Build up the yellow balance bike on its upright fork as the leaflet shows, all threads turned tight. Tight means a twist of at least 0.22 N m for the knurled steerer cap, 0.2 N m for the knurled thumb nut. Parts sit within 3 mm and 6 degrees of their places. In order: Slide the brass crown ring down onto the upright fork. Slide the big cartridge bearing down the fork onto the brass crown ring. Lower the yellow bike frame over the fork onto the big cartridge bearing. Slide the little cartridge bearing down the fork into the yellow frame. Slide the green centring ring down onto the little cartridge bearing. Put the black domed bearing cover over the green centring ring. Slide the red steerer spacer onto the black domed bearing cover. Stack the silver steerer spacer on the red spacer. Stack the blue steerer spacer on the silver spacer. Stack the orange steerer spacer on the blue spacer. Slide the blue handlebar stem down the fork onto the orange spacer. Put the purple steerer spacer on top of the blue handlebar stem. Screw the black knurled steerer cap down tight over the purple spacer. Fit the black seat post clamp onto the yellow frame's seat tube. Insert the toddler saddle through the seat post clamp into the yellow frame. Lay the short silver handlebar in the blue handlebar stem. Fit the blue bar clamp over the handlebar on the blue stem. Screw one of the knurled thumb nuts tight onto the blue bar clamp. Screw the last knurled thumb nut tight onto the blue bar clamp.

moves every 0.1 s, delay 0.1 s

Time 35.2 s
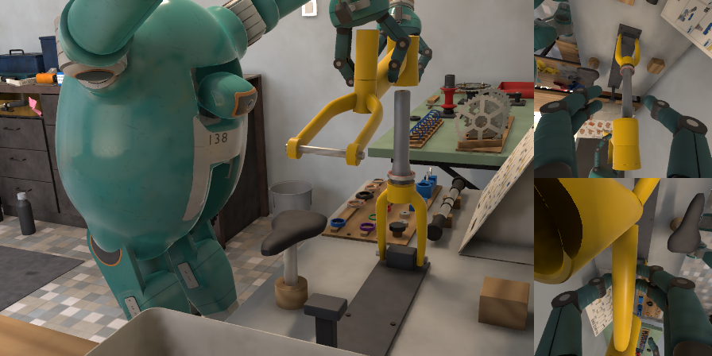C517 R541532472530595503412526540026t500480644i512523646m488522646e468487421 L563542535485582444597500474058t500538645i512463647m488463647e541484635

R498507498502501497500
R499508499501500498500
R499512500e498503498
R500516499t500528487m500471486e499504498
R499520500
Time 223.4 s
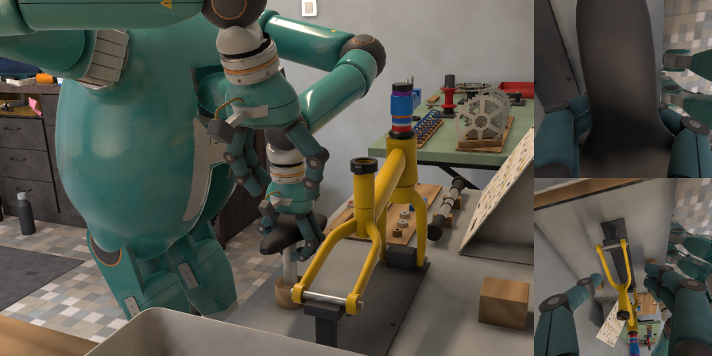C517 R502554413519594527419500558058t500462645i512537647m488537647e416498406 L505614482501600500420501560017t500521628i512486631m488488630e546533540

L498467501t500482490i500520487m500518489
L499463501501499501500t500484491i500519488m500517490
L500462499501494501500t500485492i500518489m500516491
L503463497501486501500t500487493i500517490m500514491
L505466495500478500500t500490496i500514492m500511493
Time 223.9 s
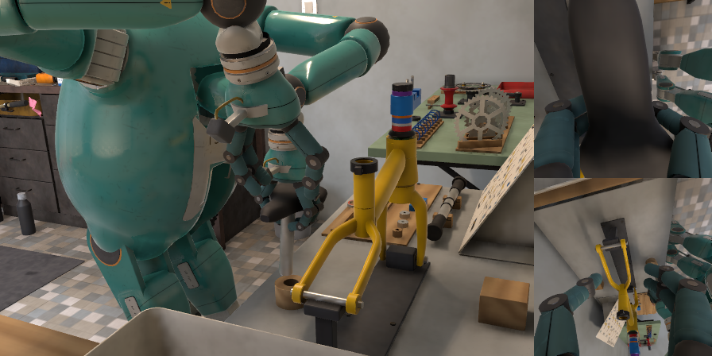C517 R502554413520594527419500558058t500462645i512537647m488537647e416498406 L505597482500600500417500556016t500521629i512487632m488488632e548523541

L507468494500472500500t500490495i500514491m500512492
L508469494501468500500t500489495i500515491
L508469493501467500500t500487494i500516490m500513491
L507469493500467500500
L507469493500467500500
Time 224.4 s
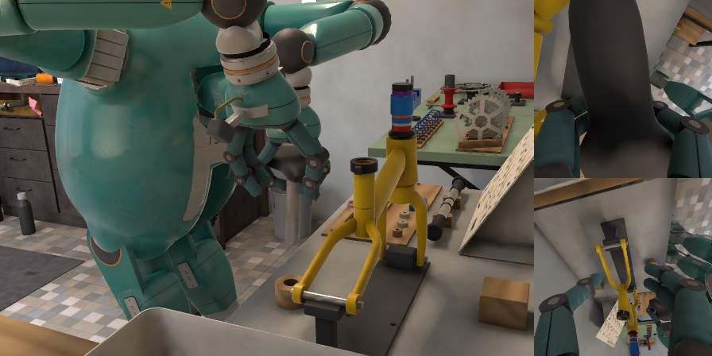C517 R502554413519594527419500558058t500462645i512537647m488537647e416498406 L508579479500600500400500507016t500521629i512487632m488489632e549514541

L507470493501468500500i500516489
L507469493501468500500
L507469493500467500500
L508469493500467500500
L508470493500467500500
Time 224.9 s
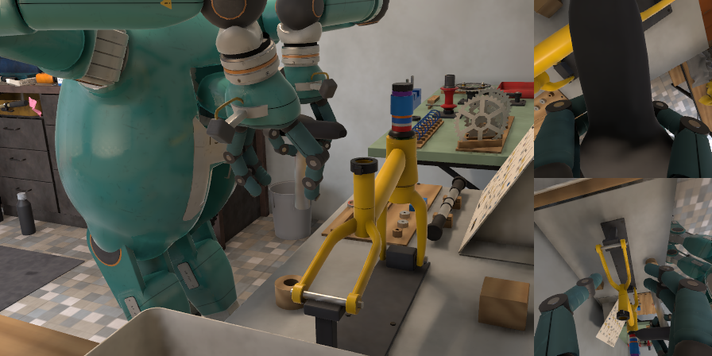C517 R502554413519594527419500558058t500462645i512537647m488537647e416498406 L512562475499600500415500447016t500521629i512487632m488489632e548504541

L507469493501467500500
L507469493501468500500
L507469493500468500500
L507470494500468500500
L507470494501467500500
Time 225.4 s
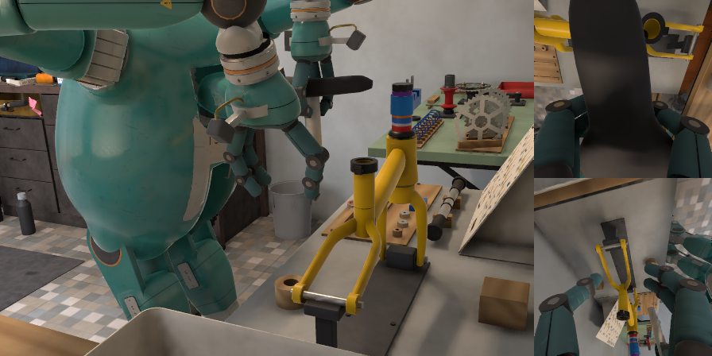C517 R502554413519594527419500558058t500462645i512537647m488537647e416498406 L516546471499600500462500407016t500521629i512487632m488489632e544494540

L508472491501467500500
L511476489500468499500
L514483487500468499500t500488495m500514490
L517488484500467500500
L520494480500467500500
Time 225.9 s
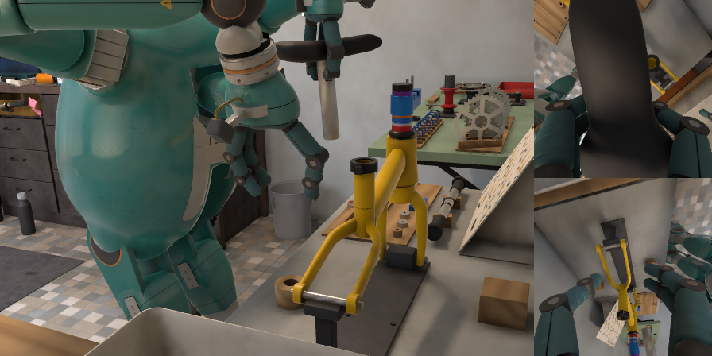C517 R502554413519594527419500558058t500462645i512537647m488537647e416498406 L521532465500600500524500403016t500521629i512487632m488489632e538485537

L522498478500468500500
L521500479500470500500
L519500482500474499500
L513505488500482499500
L508510493500489500500
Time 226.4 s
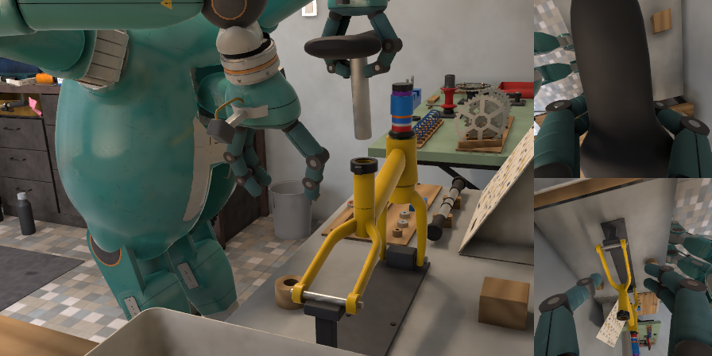C517 R502554413519594527419500558058t500462645i512537647m488537647e416498406 L532531454499600501573501432016t500521629i512487632m488489632e528486527

L504508497i500517488
L502502499499499499500
L500499500
hold
R500500501500501500500 L499500500500500501500
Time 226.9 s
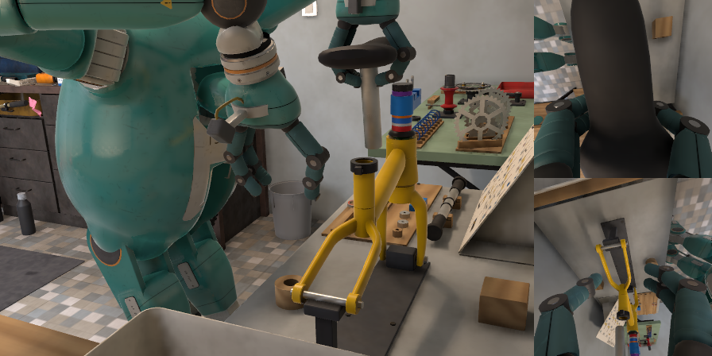C517 R502554413519594527419500558058t500462645i512537647m488537647e416498406 L534534452500600500580500440016t500521629i512487632m488489632e527488526

R500500508499505501500 L497504501501500502500
R499500516499511501500 L494507501502499503500
R499500527499517501500 L495505501
R499500535498523502500 L498502501501500501500
R499500541498527502500 L499500501
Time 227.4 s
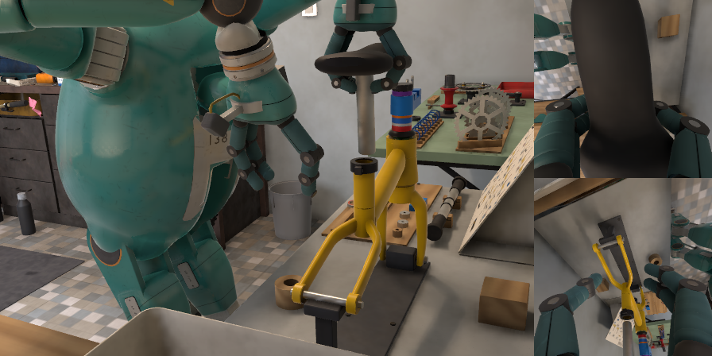C517 R502554420522595522429500570058t500462645i512537647m488537647e414497407 L532536453497600502580504441016t500522629i512487632m488489632e527490525

R499501544499529502500
R499501545499531503500
R500500544499531503500
R500500541499528502500
R499500535500524502500e531495502
